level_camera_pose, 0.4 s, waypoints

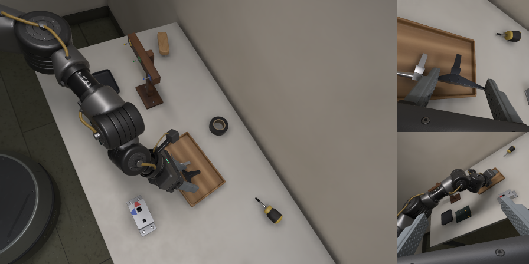R -284 354 49, 67 49 55, 42 36 -83, 110. L 95 732 208, 71 70 -2, 38 -41 -83, 69. Camera 799, 15 89 43, 99 -17 0
R429588262567549555542536417110 L524683302571570498538459417069

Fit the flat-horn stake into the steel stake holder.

L516679299570571506568436465059
